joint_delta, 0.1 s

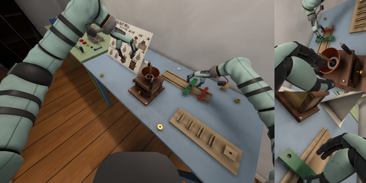R joints 39 62 -14 86 111 -85 -9, 555 -354 80, -1 1 -100, 67 74 0, 46, tips 12 10 104, 18 69 105, 4 69 105. L joints 87 40 -37 79 131 -106 7, 546 46 276, -3 -2 -100, -10 100 -2, 29, tips 13 -19 105, 18 -60 105, 3 -60 105. Torso joints 203. Base. Head 0 43. Camera 167 -1 515, 60 0 -80, 0 -100 0

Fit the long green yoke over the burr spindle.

R536460491392479503428499t500500500i500500500m500500500 L514541509453540460476501t500500500i500500500m500500500 B500500500
